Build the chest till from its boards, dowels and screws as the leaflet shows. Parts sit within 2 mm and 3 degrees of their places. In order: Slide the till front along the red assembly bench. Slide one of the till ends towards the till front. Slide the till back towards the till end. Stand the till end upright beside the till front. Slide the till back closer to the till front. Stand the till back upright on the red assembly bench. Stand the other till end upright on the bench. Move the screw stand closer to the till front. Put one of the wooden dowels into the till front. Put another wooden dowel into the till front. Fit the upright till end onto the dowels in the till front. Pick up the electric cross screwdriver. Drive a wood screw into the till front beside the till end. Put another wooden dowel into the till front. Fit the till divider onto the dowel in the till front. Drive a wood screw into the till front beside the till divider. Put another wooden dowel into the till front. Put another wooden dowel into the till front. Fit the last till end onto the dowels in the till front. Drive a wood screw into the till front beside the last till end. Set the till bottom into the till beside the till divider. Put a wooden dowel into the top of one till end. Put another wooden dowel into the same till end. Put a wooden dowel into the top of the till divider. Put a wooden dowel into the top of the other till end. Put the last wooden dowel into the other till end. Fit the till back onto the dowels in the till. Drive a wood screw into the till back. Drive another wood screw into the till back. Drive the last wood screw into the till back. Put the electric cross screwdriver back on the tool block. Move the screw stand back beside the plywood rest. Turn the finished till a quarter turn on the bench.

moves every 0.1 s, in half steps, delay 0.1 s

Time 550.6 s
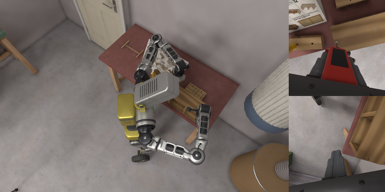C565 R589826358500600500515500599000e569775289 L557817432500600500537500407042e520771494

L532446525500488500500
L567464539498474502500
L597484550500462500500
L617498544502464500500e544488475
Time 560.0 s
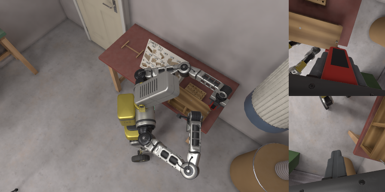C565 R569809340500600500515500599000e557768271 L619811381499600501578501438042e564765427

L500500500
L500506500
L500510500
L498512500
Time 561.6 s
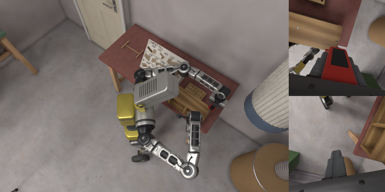C565 R568809340500600500515500599000e557768271 L619815381501600500579500438042e565767428

L502536502
hold
L502534500
L502534500
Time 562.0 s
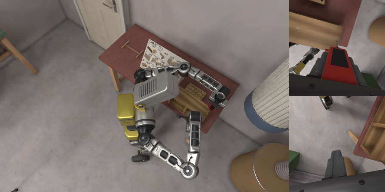C565 R568809340500600500515500599000e557768271 L619815381501600500579499438042e565768428

L502534500
L502536500
hold
hold
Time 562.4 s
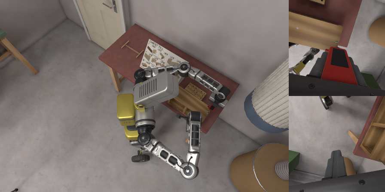C565 R568809340500600500515500599000e557768271 L619815381500600500579500439042e565768428

L502536500
hold
hold
L502536502
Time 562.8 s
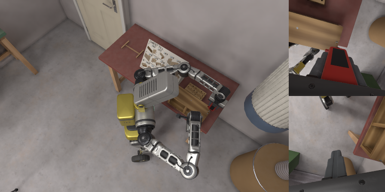C565 R568809340500600500515500599000e557768271 L619816381500600500579500439042e565768428

hold
L502536500
hold
L502536500
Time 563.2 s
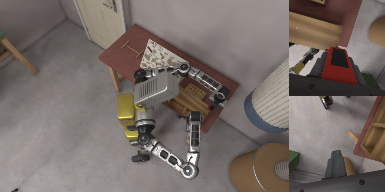C565 R568809341500600500515500599000e557768271 L619816381500600500579500439042e565768428

hold
L502536500
hold
L502536500
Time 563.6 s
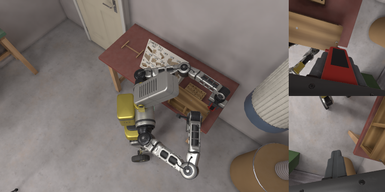C565 R568809340500600500515500599000e557768271 L619817381500600500579500439042e565768428

hold
L502536500
hold
L502536500
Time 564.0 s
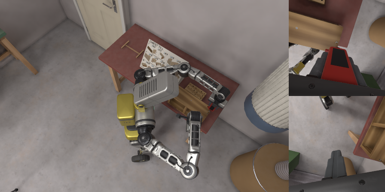C565 R568809340500600500515500599000e557768271 L619817381500600500579500439042e565769428

hold
L500536500
hold
L502536502
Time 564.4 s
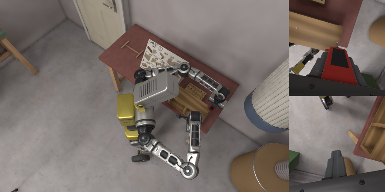C565 R568808340500600500515500599000e557768271 L619817381501600500579500439042e565769429

L502536502
L502536500
L502536500
hold
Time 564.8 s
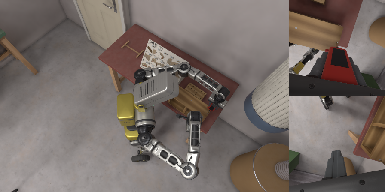C565 R568808341500600500515500599000e557768271 L619818381500600500579500439042e565769429

L502536500
hold
L500538500
hold
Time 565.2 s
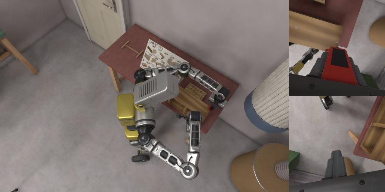C565 R568808340500600500515500599000e557768271 L619818381500600500580500440042e565769429

hold
hold
L502532500
L502522502
L502506502
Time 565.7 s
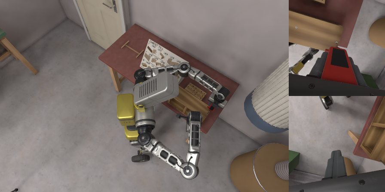C565 R569809340500600500515500599000e557768271 L619818381500600500580500440042e565769429

L500484504502508502500
L498452514504516500500
L493424532506526498500
L481416562506546498500
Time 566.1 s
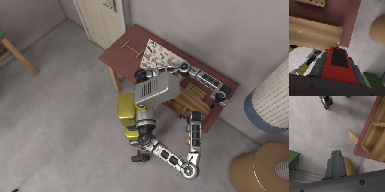C565 R569809340500600500515500599000e557768271 L619811383500600502574501433042e564767429

L468420593506566496500e474454590
R500502502 L450428609508576498500e460458613
L432440613508580500500e452472617
L416454608508582504500e438478617
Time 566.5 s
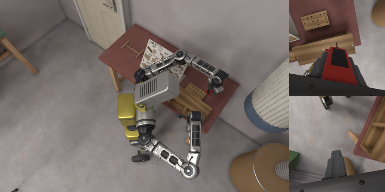C565 R569809341500600500515500599000e557768271 L608793407505600506524505403042e556756453

L404466602508582506500e422472609
L390482590504580510500e414482604
L379494578502580512500e410500598
L379510566500582512500e412514588
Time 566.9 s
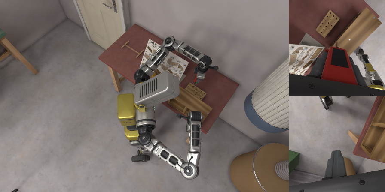C565 R569809341500600500515500599000e557768271 L584789427505600507463508408042e537753477

L379522554498582512500e417534578
L379532540496580510500e421548569
L385534530496576508500e427552557
L410530520496558508500e445542539
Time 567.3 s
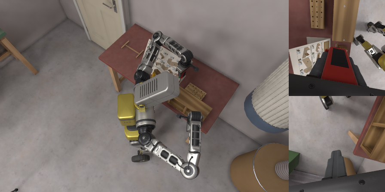C565 R569809341500600500515500599000e557768271 L558795437502600503416503446042e519763492

L440522511496538506500e460530525
L470512505498520504500
hold
hold
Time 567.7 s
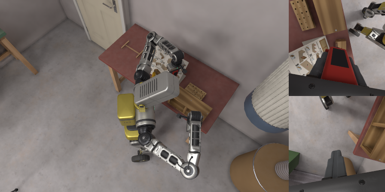C565 R569809341500600500515500599000e557768271 L550798439500600501408500462042e514767496

hold
B499500501
B496500511
B491500527
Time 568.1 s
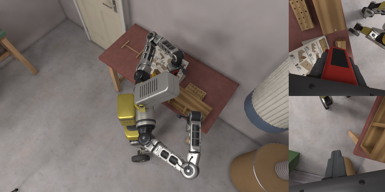C565 R569809341500600500514500599000e558768272 L549798440499600501408500460042e512767496

L496498502 B486500544
B481499555
R498500502 B480499559
B481499555
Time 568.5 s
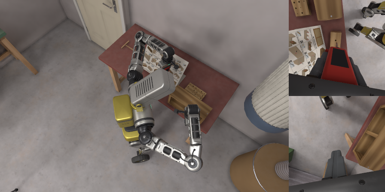C565 R565809354500600500498500600000e565768284 L529798448499600501416500446042e484767498

B485499544
B490499529
R502500498
L504498499
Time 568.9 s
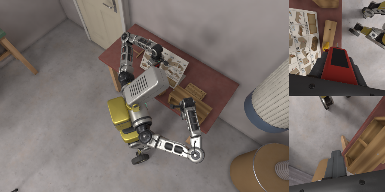C565 R561809361500600500489500599000e568768291 L517798451499600501421500439042e467767496

R502500499
hold
hold
hold
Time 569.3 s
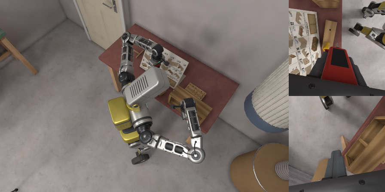C565 R561809361500600500489500599000e568768291 L518798451499600501421500439042e468767496

hold
L510522502
L521550507
L536582511500498500500
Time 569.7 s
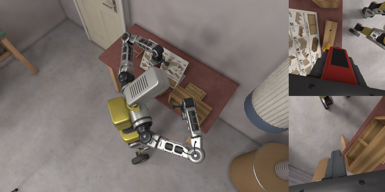C565 R561809361500600500489500599000e568768291 L519802452499600501421500439042e468768496

L547608512
L543618511499498498500
L533614510e512528503
L519588505
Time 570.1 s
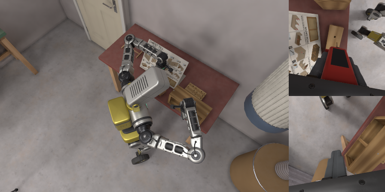C565 R561809361500600500489500599000e568768291 L529829455499600500422500438042e472776498

L510556500
L504526499500498498500
L502508500
L500500500
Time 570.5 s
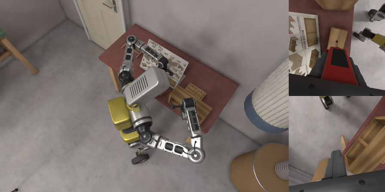C565 R561809361500600500489500599000e568768291 L530837455500600500422501437042e473778498

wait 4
L502496499
hold
L500498500
hold
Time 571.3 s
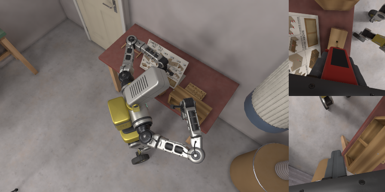C565 R561809361500600500489500599000e568768291 L531837454500600500422501437042e473778498

hold
L498504500
L498510500
L498518501
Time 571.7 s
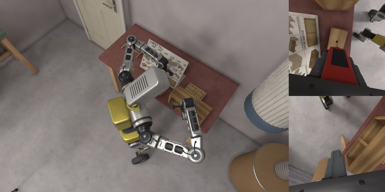C565 R561809361500600500489500599000e568768291 L530838454500600500422500437042e473779498

L497522503
L498522501
L498518500
L498512500
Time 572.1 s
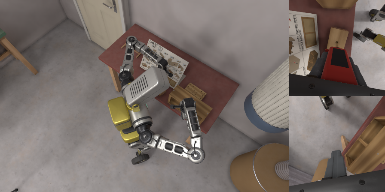C565 R561809361500600500489500599000e568768291 L530843455500600500422500437042e473780498

L500508500
L500504500
hold
hold
L500494500
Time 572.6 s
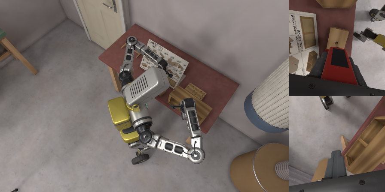C565 R561809361500600500489500599000e568768291 L530845455500600500422500437042e473781498

L502486500
hold
L501494502
L499496504
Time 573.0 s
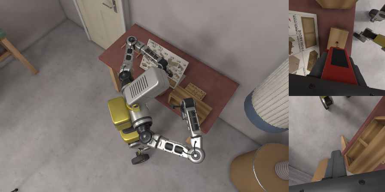C565 R561809361500600500489500599000e568768291 L530843455500600500422500437042e473781498

L496496501
L495496497
L497496495
L499498496
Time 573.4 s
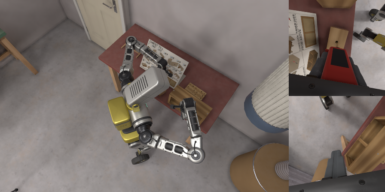C565 R561809361500600500489500599000e568768291 L529843455501600500422501437042e472781498

L501498494
L503498497
L504498499
L506498501
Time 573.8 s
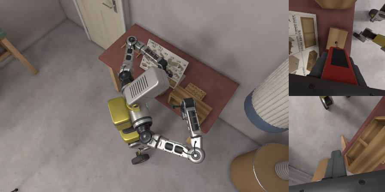C565 R561809361500600500489500599000e568768291 L530842454500600500422501437042e473780498

L505498503
L501498504
L497500505
L496502501
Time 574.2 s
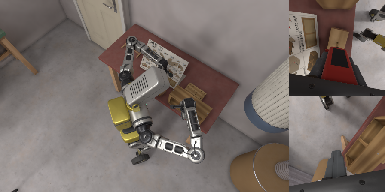C565 R561809361500600500489500599000e568768291 L530843455500600500422501437042e473780498

L497504497
L499506498
L500510500
hold
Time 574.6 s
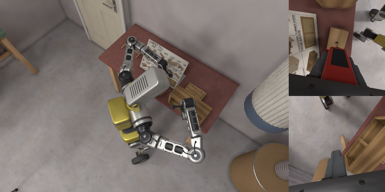C565 R561809361500600500489500599000e568768291 L530844455500600500422501437042e473781498

L500502500
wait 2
L500494500
L500486500
L501486502
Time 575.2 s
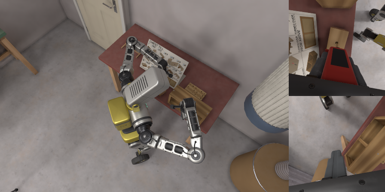C565 R561809361500600500489500599000e568768291 L530844455500600500422500437042e473781498

L501492504
L499496504
L494496500
L493498496502500500500
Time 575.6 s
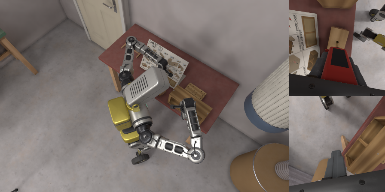C565 R561809361500600500489500599000e568768291 L530843456501600500422500437042e472781498

L496498493
L500500492
L503500495
L503498495
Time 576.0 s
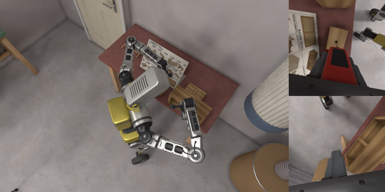C565 R561809361500600500489500599000e568768291 L529843454501600501422501437042e473781498

L505498497
L506498501
L505498505
L502496507
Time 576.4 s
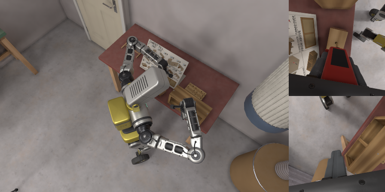C565 R561809361500600500489500599000e568768291 L530843454500600501422501437042e474781498

L499498506
L498500501500500500500
L495502497
L497506497e500498500
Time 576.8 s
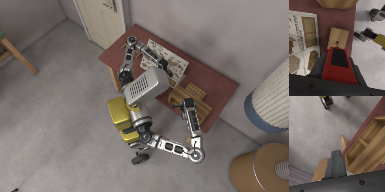C565 R561809361500600500489500599000e568768291 L530843455500600501422501437042e473781498

L498510500e502498499
L500506500e500496500
hold
hold
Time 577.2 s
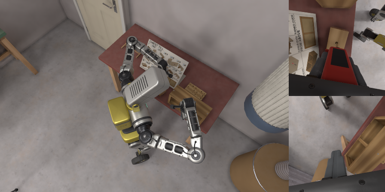C565 R561809361500600500489500599000e568768291 L530845455500600501422501437042e473781498

hold
L500508498
L500518498
L500528500
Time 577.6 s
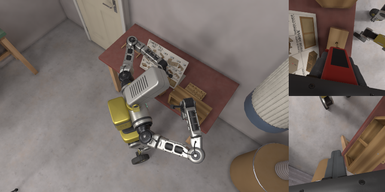C565 R561809361500600500489500599000e568768291 L530846454500600501422501437042e474781498

L500538500
L502540500
L500534500
L500524500
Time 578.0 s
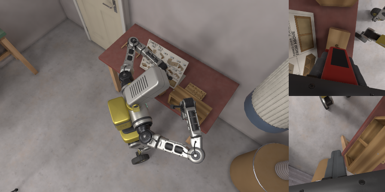C565 R561809361500600500489500599000e568768291 L530855455500600501422501437042e476784498

L500516500
L498508500
L500504500500500500528
L500502500
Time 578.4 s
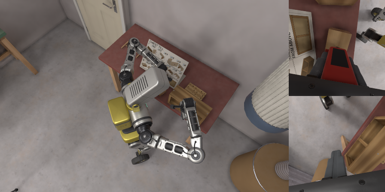C565 R561809361500600500489500599000e568768291 L530858455500600501422501437042e476785498

hold
hold
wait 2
L498492500
L498480500
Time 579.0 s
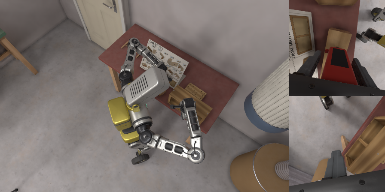C565 R561809361500600500489500599000e568768291 L530858455500600501422500437070e476785498

L500456500
L502434499
L511416499500498500500
L521404497500494500500e512460495
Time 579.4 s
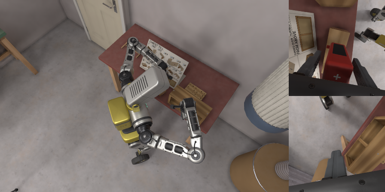C565 R561809361500600500489500599000e568768291 L530846454500600501422501437070e474781498

L543406494500490500500
L565416494500484500500
L589448491500478502500
L606480489500474502500
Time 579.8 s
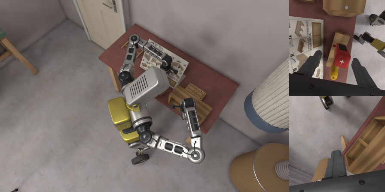C565 R561809361500600500489500599000e568768291 L542827453501600501429501429070e486772494

L606514487500474500500
L593536490500476498500e575502465
L563544497500484498500
L535542500500492498500
